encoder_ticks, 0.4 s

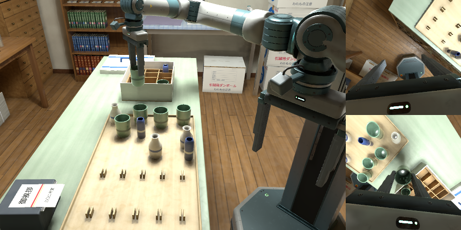R joints 88 96 -76 103 -87 101 16, 391 -662 182, 0 1 -100, -16 -99 -1, 56. L joints 95 24 -73 104 -80 107 -97, 550 66 257, 0 0 -100, 0 -100 0, 128. Torso joints 650. Base. Camera 1013 223 632, -58 -62 -53, -73 68 0
3053,3144,1180,3217,1062,3200,2233,56,3134,2316,1216,3230,1134,3266,939,128,650,0,0,2048

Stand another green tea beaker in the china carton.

3093,3187,1136,3066,1017,3199,1969,48,3133,2316,1215,3230,1134,3266,938,128,650,0,0,2048
